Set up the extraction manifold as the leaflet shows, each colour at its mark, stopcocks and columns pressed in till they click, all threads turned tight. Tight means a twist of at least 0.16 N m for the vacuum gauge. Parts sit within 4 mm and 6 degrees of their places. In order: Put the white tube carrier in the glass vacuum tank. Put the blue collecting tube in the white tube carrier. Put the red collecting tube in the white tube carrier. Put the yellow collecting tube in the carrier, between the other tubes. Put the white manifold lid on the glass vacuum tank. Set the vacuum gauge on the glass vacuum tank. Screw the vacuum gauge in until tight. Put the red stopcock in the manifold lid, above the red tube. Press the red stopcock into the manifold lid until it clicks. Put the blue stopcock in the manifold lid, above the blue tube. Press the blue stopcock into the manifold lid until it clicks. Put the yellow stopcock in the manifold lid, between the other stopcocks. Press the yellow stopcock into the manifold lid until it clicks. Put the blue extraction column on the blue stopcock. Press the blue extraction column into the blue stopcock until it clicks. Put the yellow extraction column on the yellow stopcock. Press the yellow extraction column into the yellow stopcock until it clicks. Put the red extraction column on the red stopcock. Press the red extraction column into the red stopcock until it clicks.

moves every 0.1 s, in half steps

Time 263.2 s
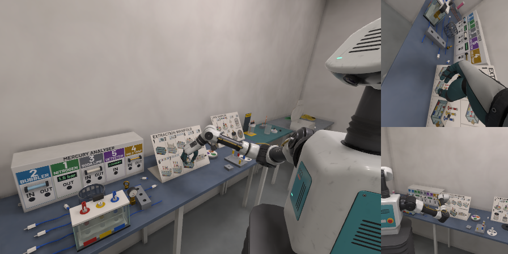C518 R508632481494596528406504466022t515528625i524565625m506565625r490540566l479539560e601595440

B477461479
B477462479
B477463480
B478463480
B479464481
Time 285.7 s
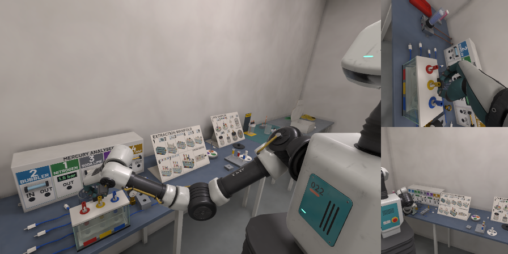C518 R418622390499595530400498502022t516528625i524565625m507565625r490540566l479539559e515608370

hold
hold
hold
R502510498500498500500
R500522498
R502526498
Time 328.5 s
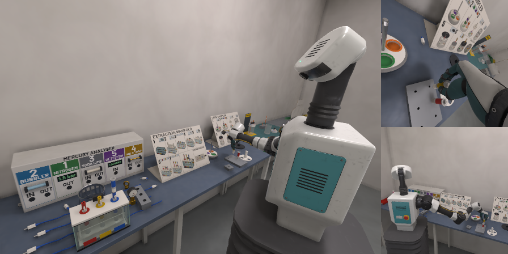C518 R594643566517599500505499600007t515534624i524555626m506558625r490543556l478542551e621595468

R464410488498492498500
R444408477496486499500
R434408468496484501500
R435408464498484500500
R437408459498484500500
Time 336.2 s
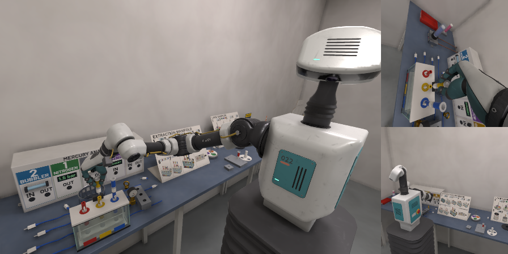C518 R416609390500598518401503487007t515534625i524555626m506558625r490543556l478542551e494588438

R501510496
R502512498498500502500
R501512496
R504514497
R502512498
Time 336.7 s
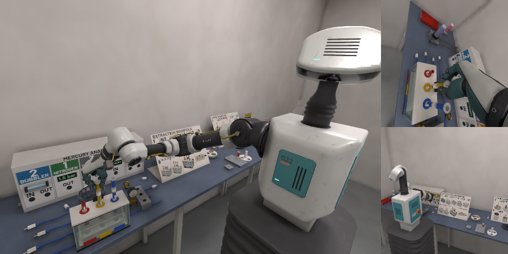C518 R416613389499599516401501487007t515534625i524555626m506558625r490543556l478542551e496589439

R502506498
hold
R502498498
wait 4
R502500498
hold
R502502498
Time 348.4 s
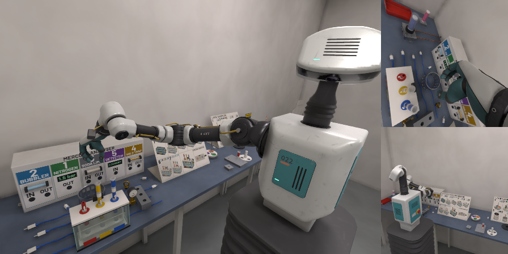C518 R408593405505599514401503514032t515523625i524570625m506571625r490541566l478539560e490577440

B500500493
B500500485
B500500476
B500500467
B500500459
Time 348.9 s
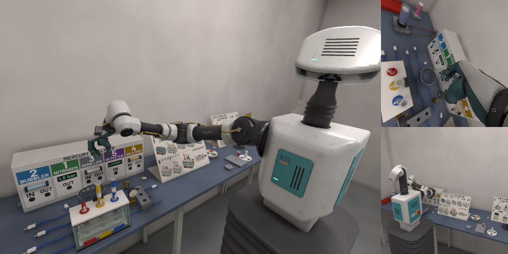C518 R412594417506599514402503520032t515523625i524570625m506571625r490541566l478539560e496576447

B500500453
B500500446
B500500439
B499500434
B499500430
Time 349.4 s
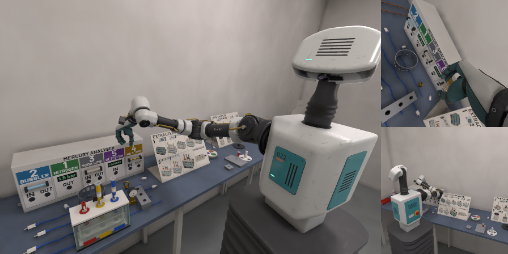C518 R428594451509599513408503540032t515523625i524570625m506571625r490541566l478539560e516576463

B500499425
B500499422
B500500419
B500500417
B500500415
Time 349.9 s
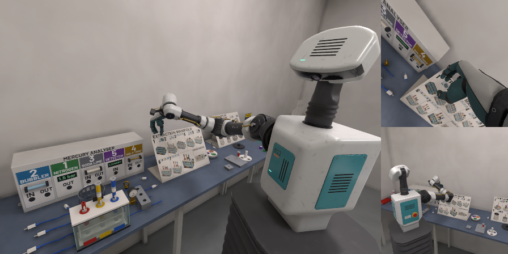C518 R461594493512599509424503565032t515523625i524570625m506571625r490541566l478539560e549576479

B499500417
B499500417
B500500418
B500500421
B500500425
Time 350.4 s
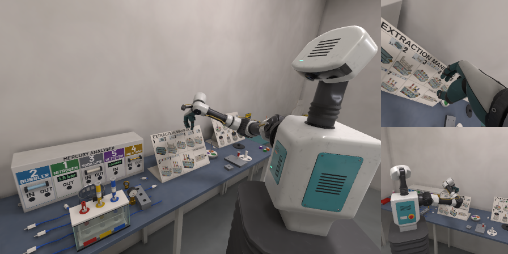C518 R508593524514599505448503585032t515523625i524570625m506571625r490541566l478539560e587576484

B500500430
B500500434
B499500440
B499500446
B500500452
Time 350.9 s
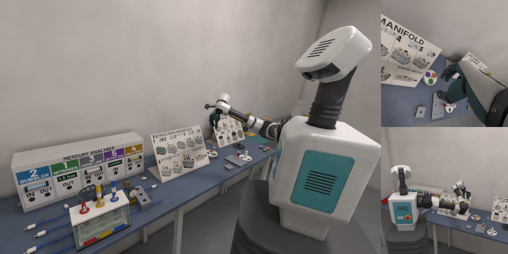C518 R549593537515599502469503595032t515523625i524570625m506571625r490541566l478539560e617576479

B500499459
B500499467
B500500476
B500500484
B500500492
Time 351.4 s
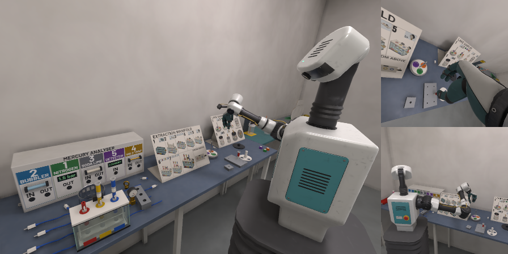C518 R570593540515599500480503598033t515523625i524570625m506571625r490541566l478539560e630576475

R497496496
hold
hold
hold
hold
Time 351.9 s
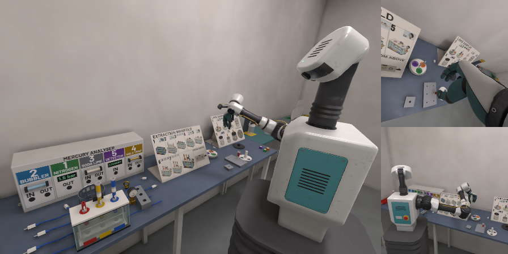C518 R570593540515599500481503598033t515523625i524570625m506571625r490541566l478539560e630576475

R511512506503516504500
R521526517503530506500
R528534522503536508500
R528534522503538508500
R532534521505538507500
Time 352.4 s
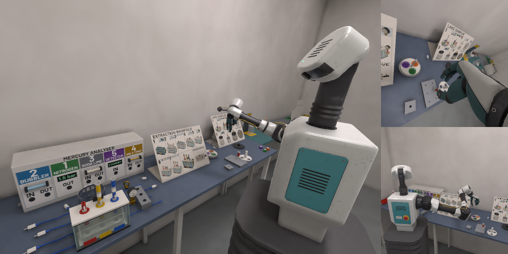C518 R576601545509600499508500600033t515523625i524570625m506571625r490541566l478539560e631578473

R531534519505538507500
R533534519505538507500
R533534517505538507500
R535536515505538507500
R535536515505538507500
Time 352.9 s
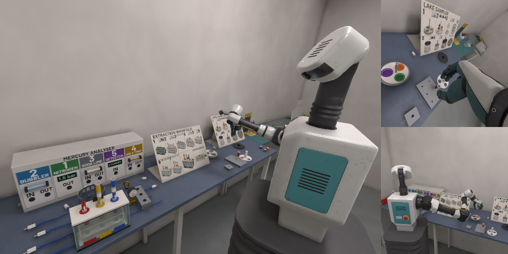C518 R585611550502600502541498591033t515523625i524570625m506571625r490541566l478539560e631583472

R535534515505536507500
R535534515508536509500
R534536513508538509500
R536540510507538507500
R536540510505536507500
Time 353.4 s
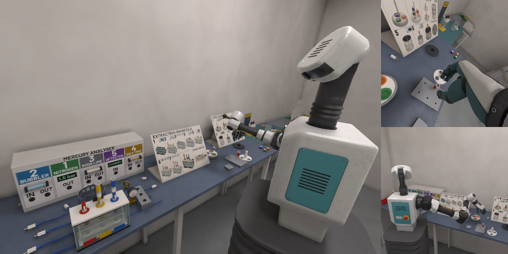C518 R594622555496600507569497572033t515523625i524570625m506571625r490541566l478539560e629588470

R536536508505536507500
R535536506508538509500
R535540505508536509500
R531550501507528507500
R522558500505520503500
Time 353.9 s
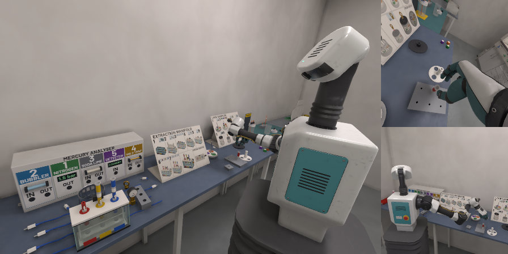C518 R602634557492599515588500548033t515523625i524570625m506571625r490541566l478539560e627592468

R512554498502510502500
R502540498
R499518496
R499504496
hold
hold
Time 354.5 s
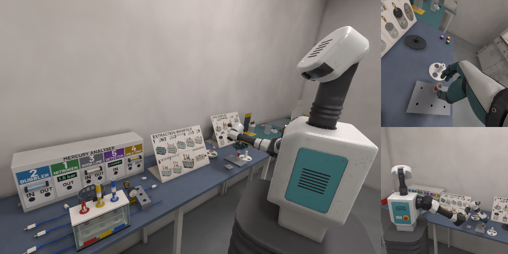C518 R603642557492598515589500546033t515523625i524570625m506571625r490541566l478539560e624597466

hold
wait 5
R501494496
hold
hold
hold
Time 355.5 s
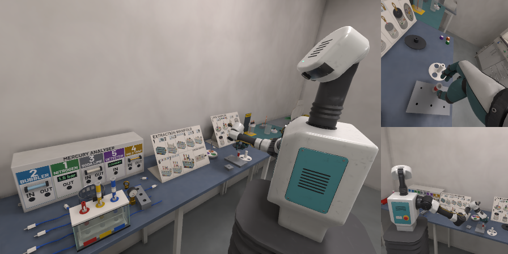C518 R603642557492598515589500546033t515523625i524570625m506571625r490541566l478539560e625596466

R502524498500502500500
R504550497t500506500i500495500m500495500
R502556498
R500542498t500506500i500495500m500495500
R500520498t500505500i500495500m500495500
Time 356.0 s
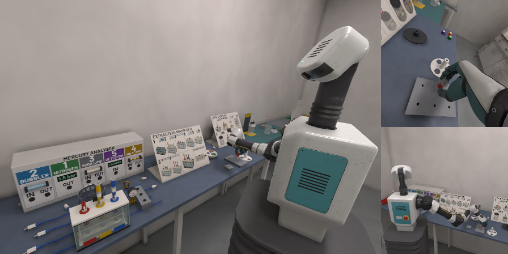C518 R604653557492599515589500545021t515529625i524565625m506565625r490541566l478539560e620601464

R499504496t500504500i500495500m500495500
Rt500505500i500495500m500495500
Rt500505500i500495500m500495500
Rt500505500i500495500m500495500
Rt500500499i500499500m500497500
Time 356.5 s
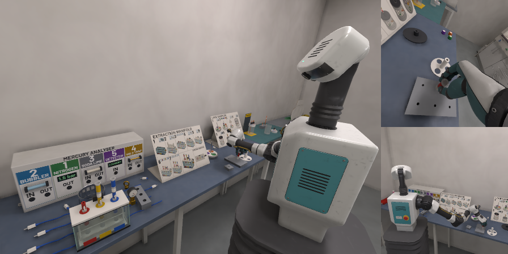C518 R604653557492598515589500545010t515534625i524558626m506559626r490541566l478539560e620602463

Rt500506498i499498499m500499499l501500499
Rt501511497i499496499m500497498r500500497l501500498
Rt501512497i499496499l501500497
Ri499495498m500496498r500500497
Ri498493498m500494498r500500497l500500497
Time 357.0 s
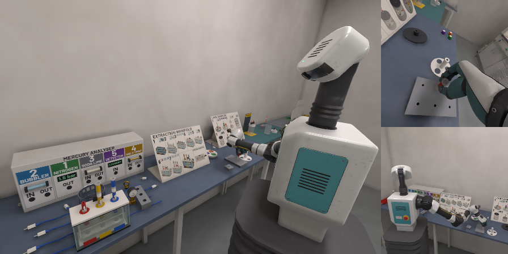C518 R604653557492598515589500545008t516536624i524559626m506559625r491540563l479539557e620602463

hold
Rt500511497r500500497l500500498
R500492498m500494497r499500497l500501498
R500484498t501512496l500501498
R500474498r500501497l500501498
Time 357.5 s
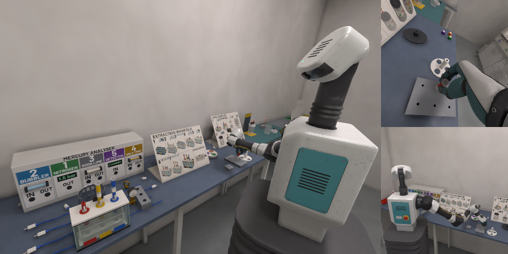C518 R604652557492598515589500545008t515535625i524558626m506559625r490540559l478540553e620601464

R502464498l500501498
R501466496
R499478496i499494497r500501499l500501499
hold
hold
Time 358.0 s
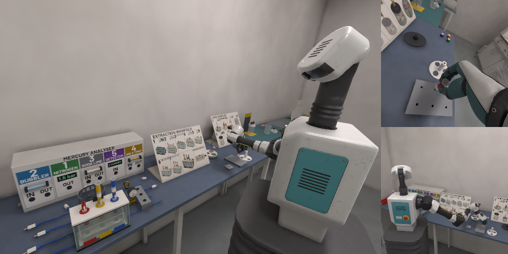C518 R604647557492598515589500545008t515536624i524558625m507559625r490542556l478542551e623599465

Rr499501499
hold
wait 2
R498466500
R493432505
R484404515500500498500
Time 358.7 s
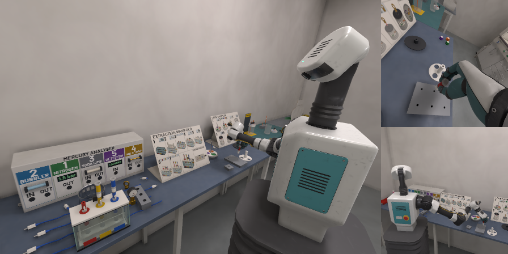C518 R603638558492598515589500545008t515536624i524558625m507559625r490543556l478542551e624596466

R475394522499500496500
R471388523
R473388519500498498500
R476384514500496498500
R478384512500496498500
